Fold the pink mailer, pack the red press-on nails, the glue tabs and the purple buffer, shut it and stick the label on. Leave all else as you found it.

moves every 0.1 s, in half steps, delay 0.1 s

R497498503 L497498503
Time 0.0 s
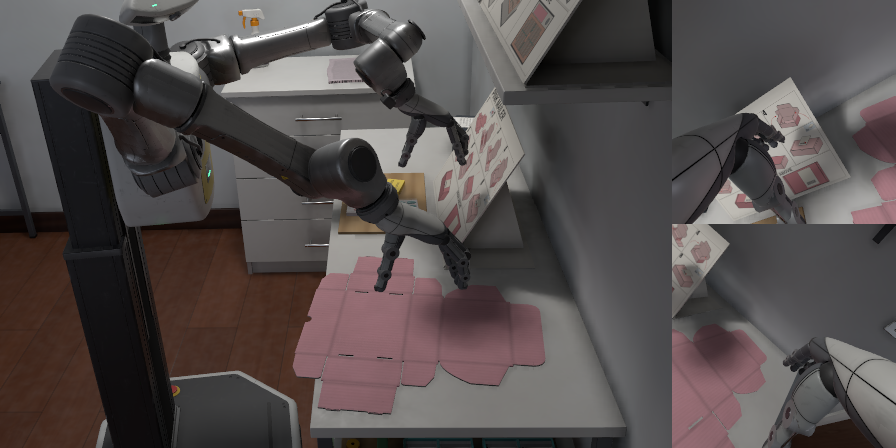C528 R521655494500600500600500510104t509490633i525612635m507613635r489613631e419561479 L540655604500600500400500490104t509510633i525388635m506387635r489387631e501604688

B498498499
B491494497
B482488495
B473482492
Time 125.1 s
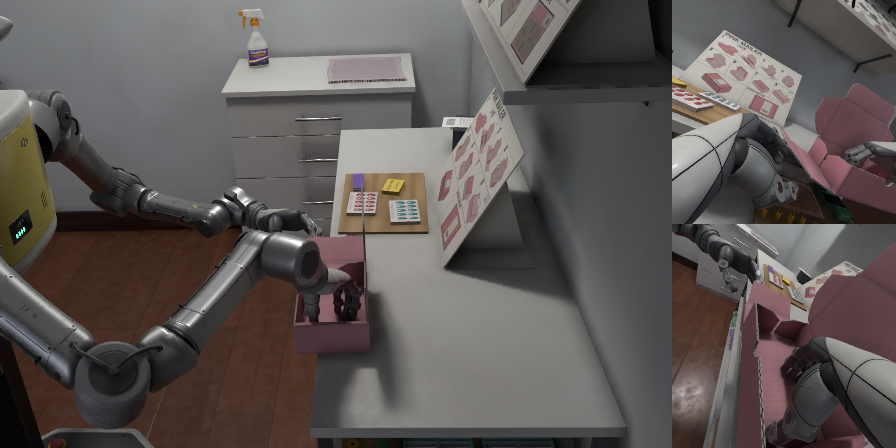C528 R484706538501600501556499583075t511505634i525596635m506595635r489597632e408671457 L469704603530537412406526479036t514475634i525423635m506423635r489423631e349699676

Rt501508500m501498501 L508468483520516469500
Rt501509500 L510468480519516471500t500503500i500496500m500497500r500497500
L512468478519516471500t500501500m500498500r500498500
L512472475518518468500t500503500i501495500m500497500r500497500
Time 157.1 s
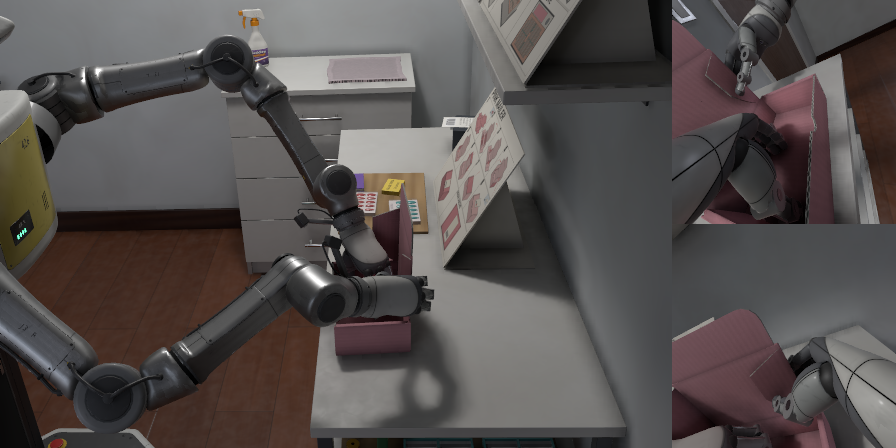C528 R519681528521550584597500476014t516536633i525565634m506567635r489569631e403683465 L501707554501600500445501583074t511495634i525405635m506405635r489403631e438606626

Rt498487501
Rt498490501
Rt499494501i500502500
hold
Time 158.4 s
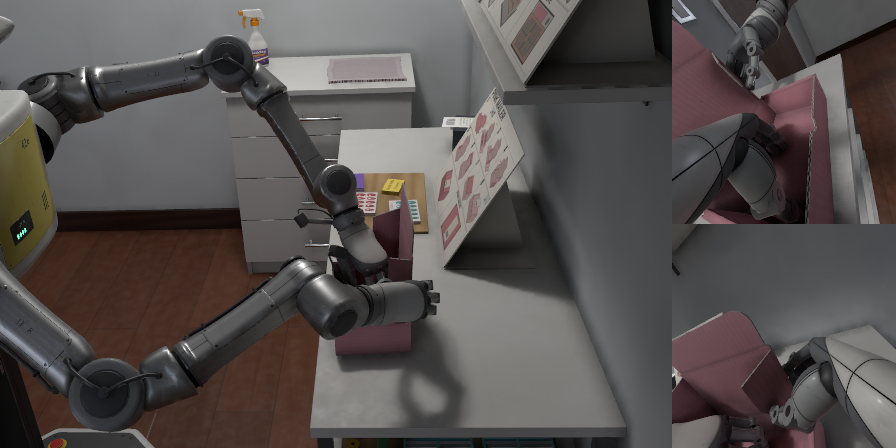C528 R519682523508550586600500490031t515526634i525574635m506574635r489574631e405675458 L501707554501600500445501583074t511495634i525405635m506405635r489403631e438606626

R492494455t500501500
R491498451t500499500
R491500451
R491500451
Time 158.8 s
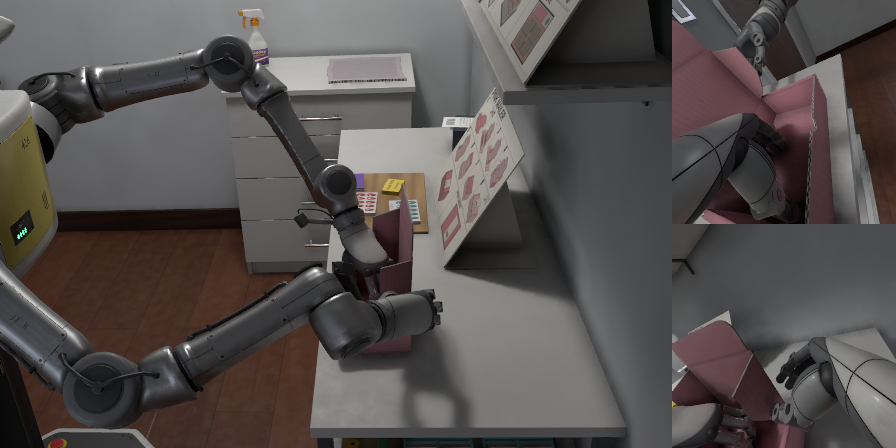C528 R518681514499550587600500501029t515528634i525574635m506574635r489574631e406670453 L501707554501600500445501583074t511496634i525405635m506405635r489403631e438606626

R492500455
R494498471
hold
hold
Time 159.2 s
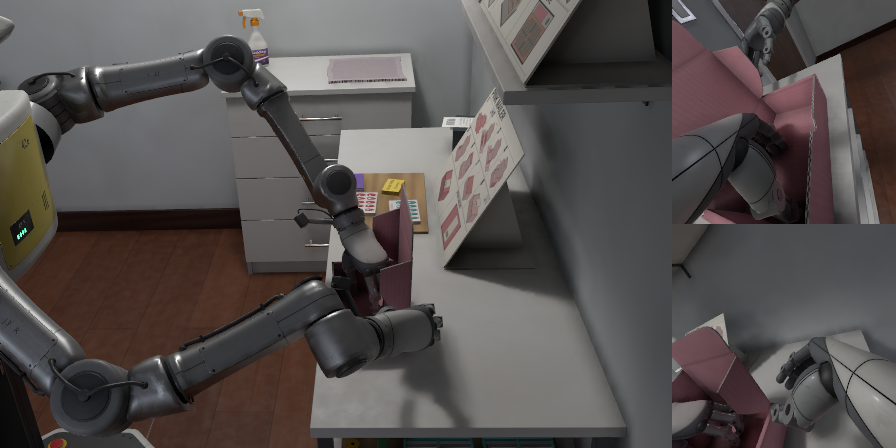C528 R516681505499550587600500501030t515528634i525574635m506574635r489574631e404669449 L501707554501600500445501583074t511496634i525405635m506405635r489403631e438606626

hold
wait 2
R501502501
hold
hold
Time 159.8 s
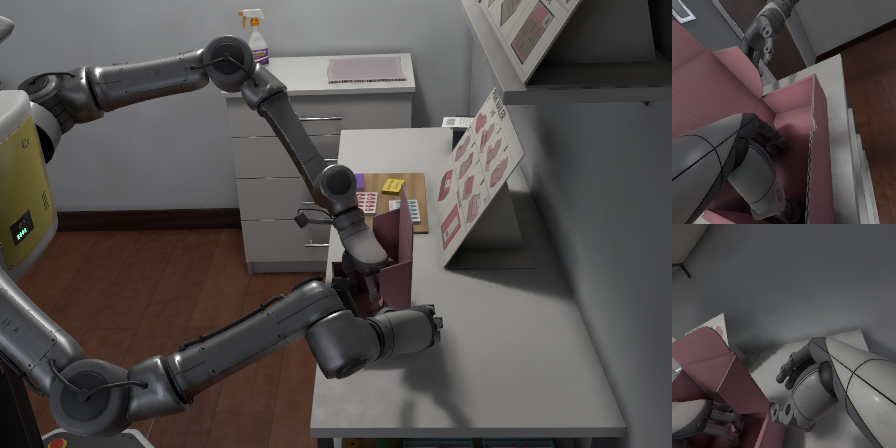C528 R516681505499550587600500501030t515528634i525574635m506574635r489574631e404669449 L501707554501600500445501583074t511496634i525405635m506405635r489403631e438606626

hold
R485492484500498500500t499496500i500504500m500504500r500504500 L492486503
R470484462500496500500t499493500i500507500m500507500r500508500 L487452502
R455480440501492501500t498490500i500510500m500510500r500510500 L486412501t500500501i500499500
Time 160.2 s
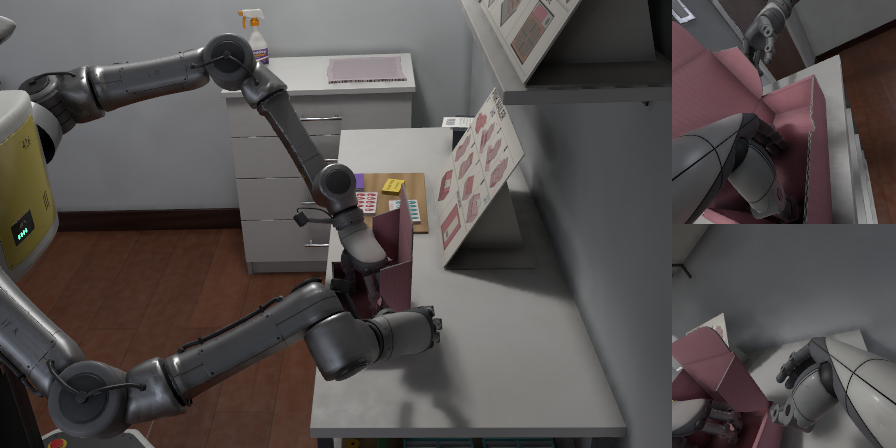C528 R515681503498550587600500502034t514526634i525576635m506576635r489576632e404669448 L501705555500600500445500584073t511494634i525405635m506404635r489403631e438604626

R446482426503486500500t498489500i500511500m500511500r500511500 L479390502t500501500
R455488434503486500500t498489500i500511500m500511500r500510500 L475408510
R477498466t499493500i500507500 L482456508
L495492506
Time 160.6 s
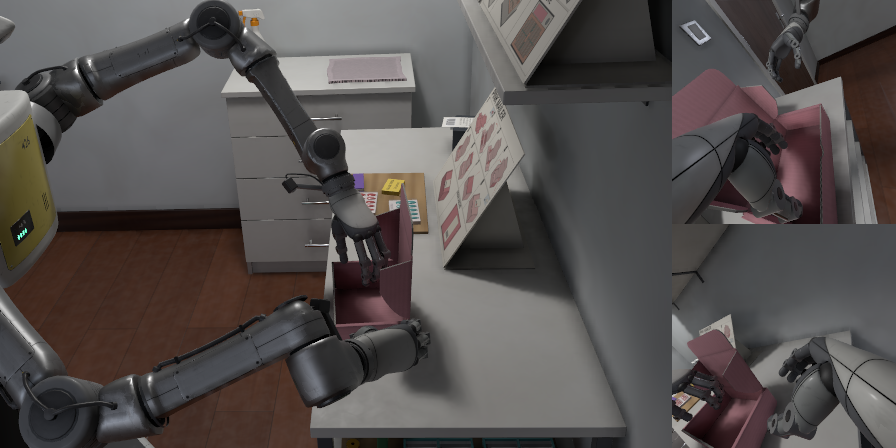C528 R506678489492548587600500509062t512512634i525590635m506590635r489591632e398668440 L496686555501600499445501583074t511495634i525404635m506404635r489403631e433587629

hold
hold
hold
R480498474501496499500 L472476513501492499500
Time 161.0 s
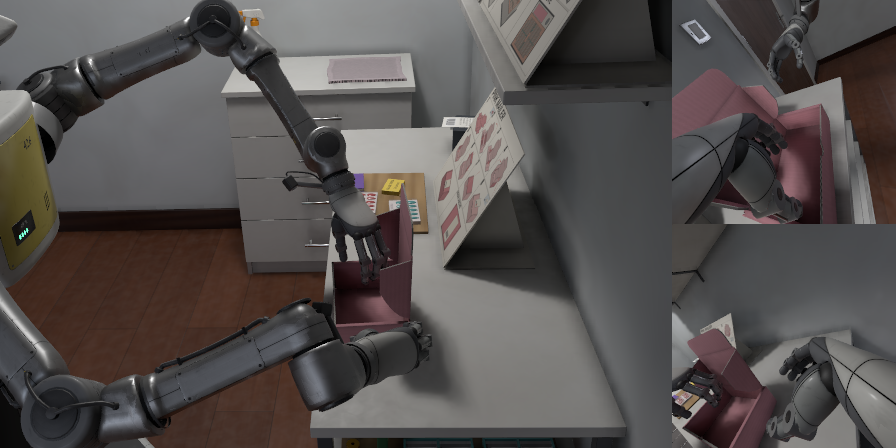C528 R507678489491549587600501510064t512511634i525591635m506591635r489591632e398667440 L497687555500600499445501583075t511495634i525404635m506404635r489403631e433587628

R467500448501490499500 L452458526501484499500
R459500432501488499500 L439446531501480499500
R459500435501488499500 L439452534504478498500t500501500i500498500m500498500r500498500
R466502445501488501500 L444462546506472500500t499505500i500495500m500494500r500495500
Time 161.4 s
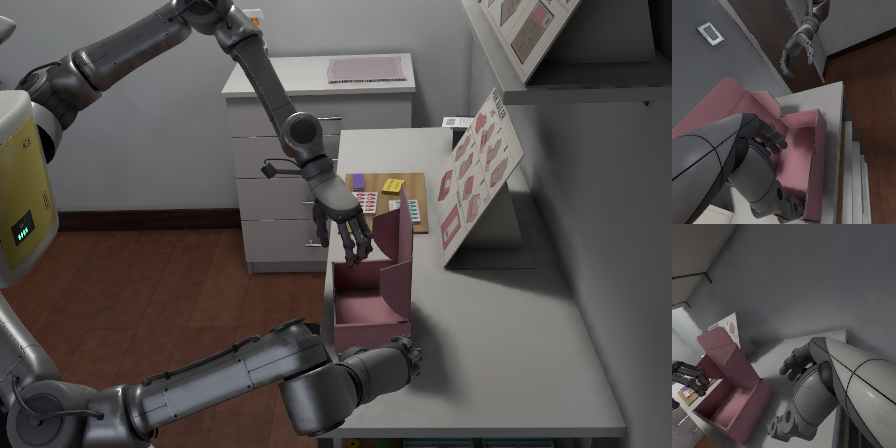C528 R501679478486548587599499516064t512511634i525591635m506591635r489591632e395667436 L488679560502600500436501577075t511495634i525404635m506404635r489403631e428577632

R475502456501490501500 L452472564506466500500t499507500i500492500m500492500r500493500
R486500477 L462482580507462498500t499506500i500494500e464456527
L471488588507460498500e469474540
L476494592507460498500e474484544
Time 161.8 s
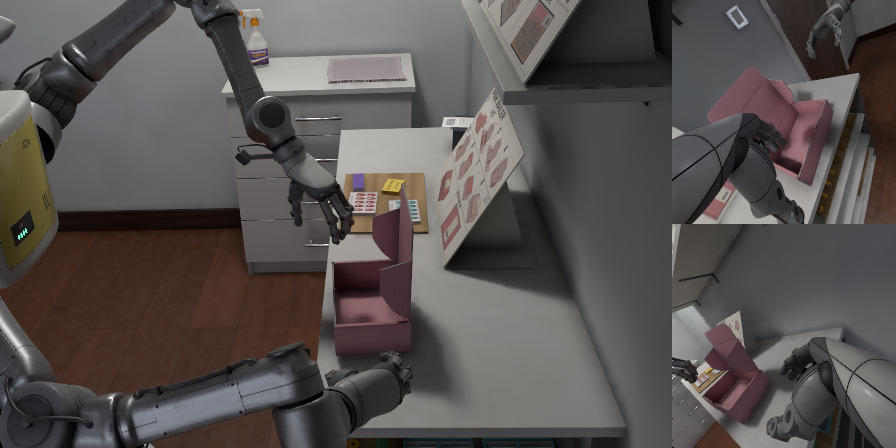C528 R496679470482547586598500521064t512511634i525591635m506591635r489591632e394665434 L478673575503600505417499556090t510502634i525396635m506396635r489396631e417563640

L477494590507460498500e475490545
L478494589510460498500e478496545
L480496590510460498500e479502546
L481498591507462498500e481510550
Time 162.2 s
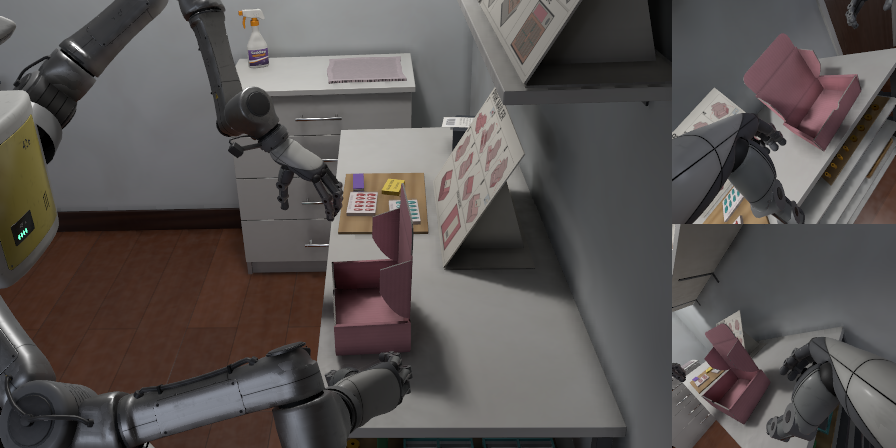C528 R496679470481547586598500521064t512511634i525591635m506591635r489591632e394665434 L473672593502599510405499530090t510502634i525396635m506396635r489396631e411562652

L484500591507462498500e483520557
L484500591507460498500e484530562
L484500588508462500500e484534559
L485500579508466500500e485534552
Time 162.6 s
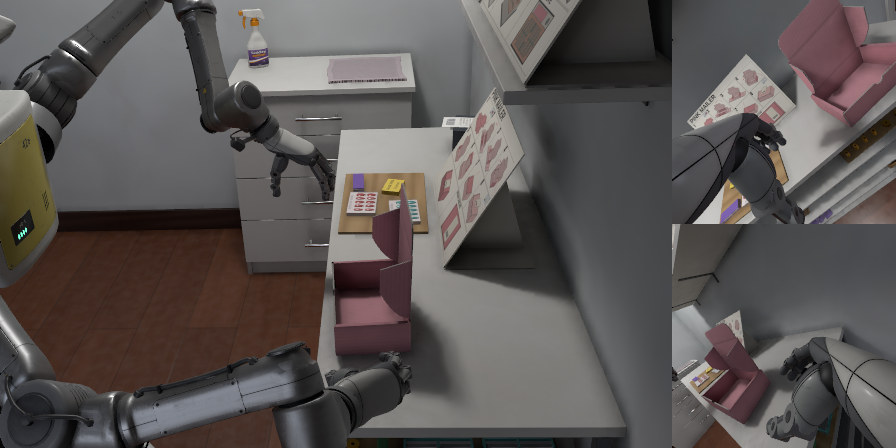C528 R496679471481547586598500521064t512511634i525591635m506591635r489591632e394664434 L470672609500599514400499506090t510502634i525396635m506396635r489396631e407565662

L487500561507472498500e489530539
L493500537504484498500
hold
R497498500
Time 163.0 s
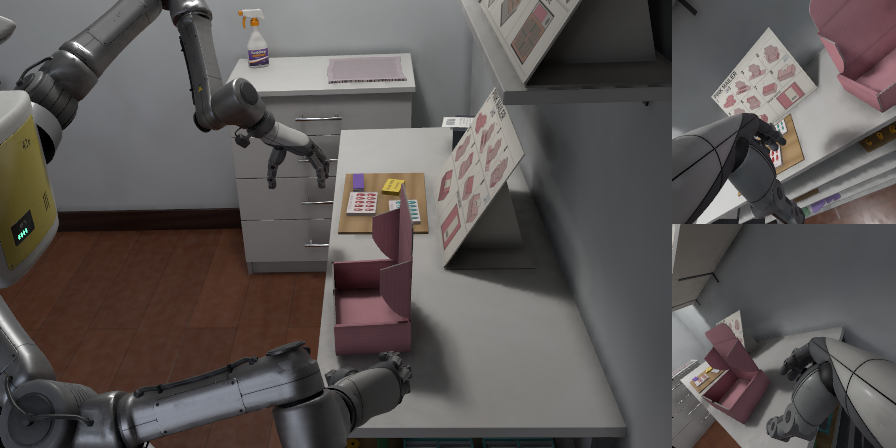C528 R496679471481547586598500521064t512511634i525591635m506591635r489591632e395665434 L468672620499599517400500490090t510502634i525396635m506396635r489396631e403571671

hold
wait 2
R496496502
hold
hold
